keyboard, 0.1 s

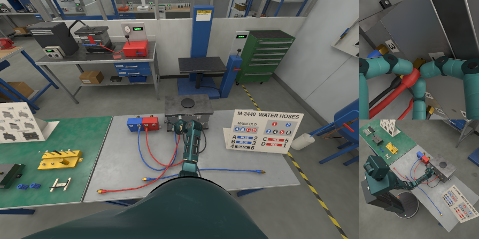R 1 683 526, -8 59 80, 83 -40 38, 14, tips 0 -18 136, 9 5 134, -15 8 136. Base. Camera 820, 0 78 63, 100 0 0

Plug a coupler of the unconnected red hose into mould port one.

> a1 w4 x14 thumb 0 -1 1 index -4 -2 -4 middle 0 3 3
